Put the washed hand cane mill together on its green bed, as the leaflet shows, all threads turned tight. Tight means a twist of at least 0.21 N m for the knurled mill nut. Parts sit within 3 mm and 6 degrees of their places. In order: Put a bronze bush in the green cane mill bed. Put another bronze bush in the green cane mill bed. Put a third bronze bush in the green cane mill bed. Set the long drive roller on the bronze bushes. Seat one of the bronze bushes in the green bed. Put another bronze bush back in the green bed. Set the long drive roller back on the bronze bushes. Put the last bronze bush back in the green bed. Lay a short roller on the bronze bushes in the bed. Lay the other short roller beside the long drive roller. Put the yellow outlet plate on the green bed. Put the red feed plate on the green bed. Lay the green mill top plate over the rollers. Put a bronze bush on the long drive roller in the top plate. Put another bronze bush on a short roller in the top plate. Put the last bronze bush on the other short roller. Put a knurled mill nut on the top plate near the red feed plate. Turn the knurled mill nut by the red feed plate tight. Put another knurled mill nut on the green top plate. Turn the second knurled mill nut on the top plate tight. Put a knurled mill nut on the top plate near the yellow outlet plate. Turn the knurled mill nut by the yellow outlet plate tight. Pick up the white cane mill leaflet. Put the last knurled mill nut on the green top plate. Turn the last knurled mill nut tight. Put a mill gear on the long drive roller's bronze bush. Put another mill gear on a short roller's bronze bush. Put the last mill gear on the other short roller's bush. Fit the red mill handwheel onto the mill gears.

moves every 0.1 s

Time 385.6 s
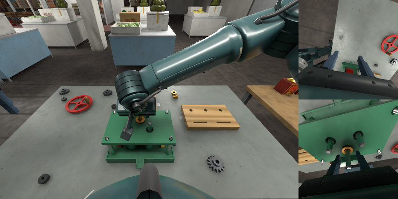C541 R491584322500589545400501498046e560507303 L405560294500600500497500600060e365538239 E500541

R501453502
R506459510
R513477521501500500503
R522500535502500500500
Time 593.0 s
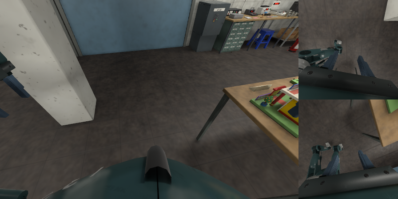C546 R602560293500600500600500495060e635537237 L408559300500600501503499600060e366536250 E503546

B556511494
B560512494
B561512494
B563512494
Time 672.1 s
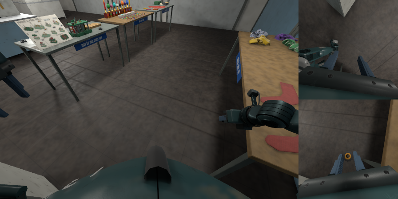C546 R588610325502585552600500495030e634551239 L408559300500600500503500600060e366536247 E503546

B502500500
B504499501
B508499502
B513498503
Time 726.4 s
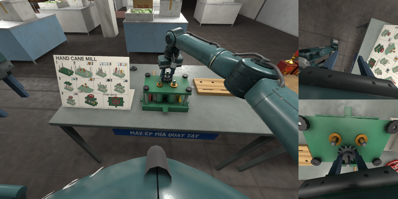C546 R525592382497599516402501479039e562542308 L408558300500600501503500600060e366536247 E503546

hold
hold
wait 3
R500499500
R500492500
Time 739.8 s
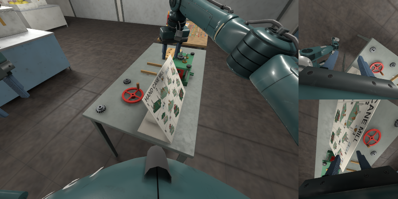C546 R525564382497599516402500479050e555527307 L408558300500600500503500600060e365536249 E503546

B509539470
B508539470
B508538471
B509537471
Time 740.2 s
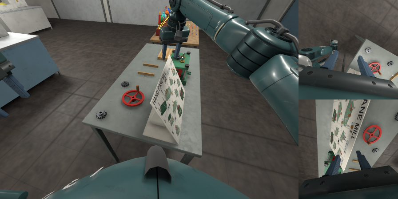C546 R525564382497599516402500479050e556527307 L408559300500600500503500600060e366536247 E503546

B509536472
B508534473
B507533474
B507532475
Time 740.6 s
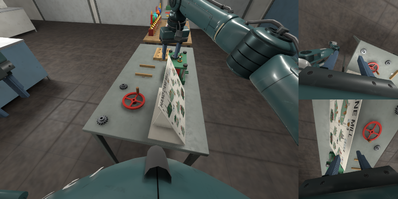C546 R525564382497599516402500479050e556527307 L408558300500600500503500600060e366536247 E503546

B507530476
B507529477
B506527478
B505525480
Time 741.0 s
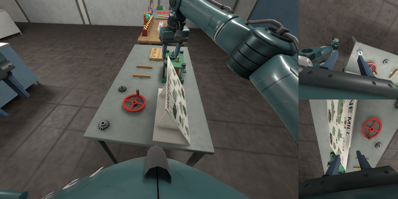C546 R525564382497599516402500479050e556527307 L408559300500600500503500600060e365536248 E503546

B505523482
B505522484
B504520485
B503517486
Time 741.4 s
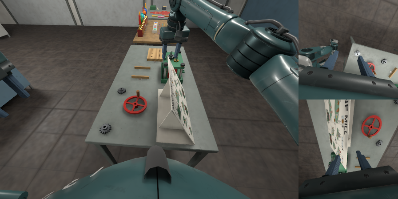C546 R525564382497599516402500479050e556527307 L408559300500600500503500600060e365536248 E503546

B503515488
B503513490
B503511492
B502508494
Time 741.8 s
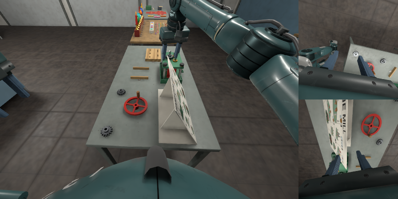C546 R525564382497599516402500479050e556527307 L408559300500600500503500600060e366536247 E503546

B501506495
hold
B500501499
hold
hold
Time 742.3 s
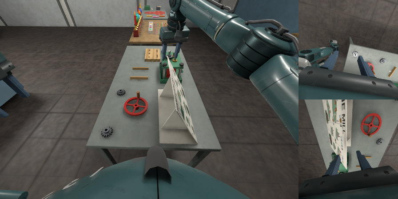C546 R525564382497599516402500479050e556527307 L408559300500600500503500600060e366536247 E503546

hold
B500501500
B500504500
B500508500
B499513500
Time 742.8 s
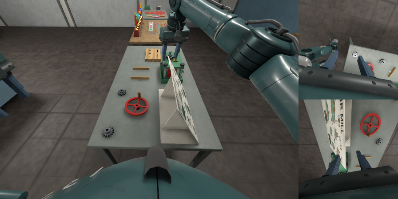C546 R525564382497599516402500479050e556527307 L408558300499600500503500600060e366536247 E503546

B499517500
B499521500
B499523501
B498526501
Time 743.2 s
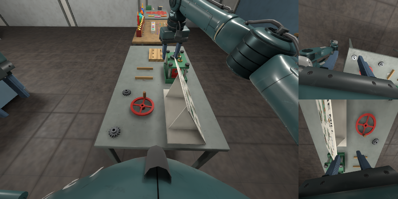C546 R525564382497599516402500479050e558527307 L408559300499600500503500600060e368536247 E503546

B498530500
B499533500
B499534500
B498535501
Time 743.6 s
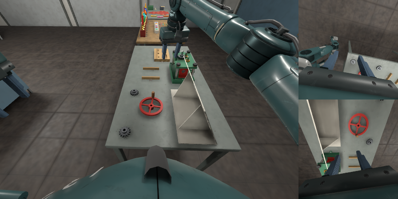C546 R525564382497599516402501479050e556527307 L408559300500600500503500600060e366536247 E503546

B498537501
B498538501
B498538500
B498538500
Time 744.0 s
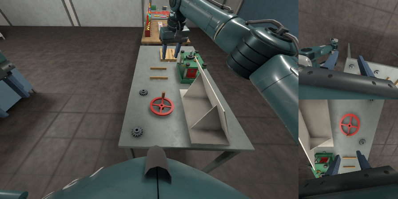C546 R525564382497599516402501479050e558527307 L408559300500600500503500600060e368536247 E503546

B498538500
B498537501
B498535501
B498533501
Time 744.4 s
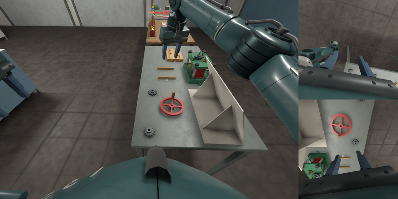C546 R525564382497599516402501479050e556527307 L408559300500600500503500600060e366536247 E503546

B499530500
B499528500
B499525500
B499522500
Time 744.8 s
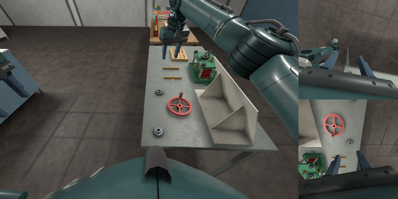C546 R525564382497599516402501479050e556527307 L408559300500600500503500600060e366536247 E503546

B499519500
B499515500
B499511501
B499506501
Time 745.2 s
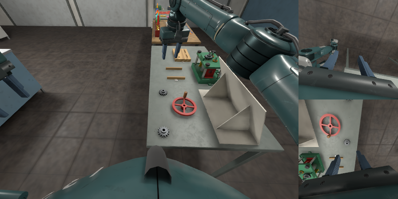C546 R525564382497599516402501479050e556527307 L408559300500600500503500600060e366536247 E503546

hold
B501502500
B502506500
B504510500
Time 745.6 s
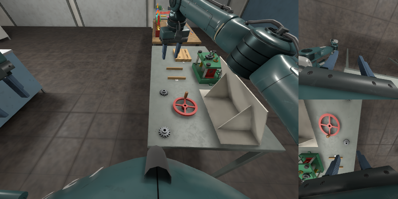C546 R525564382497599516402500479050e556527307 L408558300499600500503500600060e366536247 E503546

B505514500
B506517500
B507520501
B508524501
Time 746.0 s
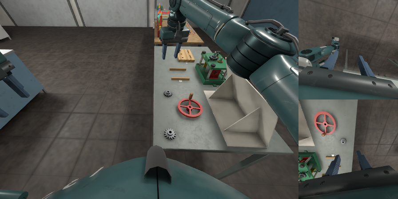C546 R525564382497599516402500479050e557527307 L408558300499600501503499600060e367536247 E503546

B510527501
B511530501
B511532501
B512534501
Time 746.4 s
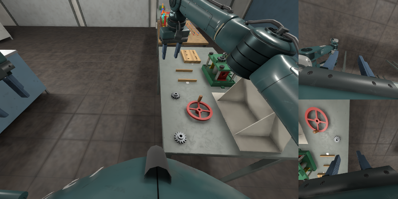C546 R525564382497599516402500479050e558527306 L408558300500600500503500600060e368536246 E503546

B512536502
B513537502
B513538501
B514538501
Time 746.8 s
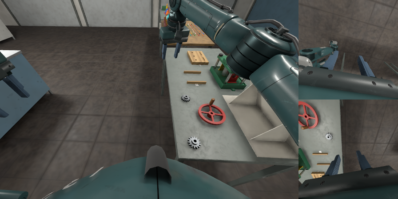C546 R525564382497599516402500479050e558527306 L408558300500600500503500600060e368536246 E503546

B514539501
B514538502
B513538502
B512536501
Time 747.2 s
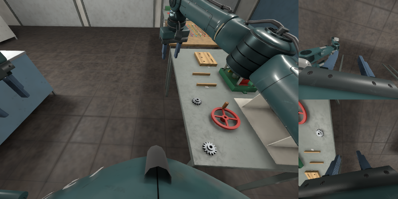C546 R525564382497599516402500479050e558527306 L408559300500600500503500600060e368536246 E503546

B512535501
B512533501
B511531501
B510528501
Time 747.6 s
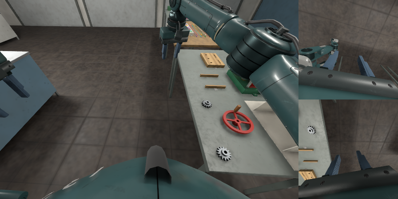C546 R525564382497599516402501479050e556527307 L408559300500600500503500600060e366536247 E503546

B509525501
B508522501
B507519501
B505516501
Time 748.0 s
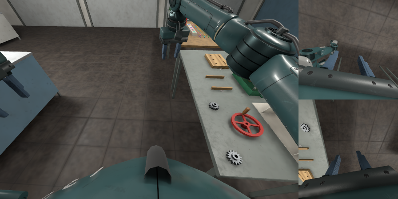C546 R525564382497599516402501479050e556527307 L408559300500600500503500600060e366536247 E503546

B504512500
B503508500
hold
hold
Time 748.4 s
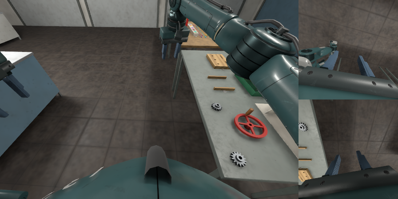C546 R525564382497599515402501479050e556526307 L408559300500600500503500600060e366536247 E503546

hold
hold
hold
hold
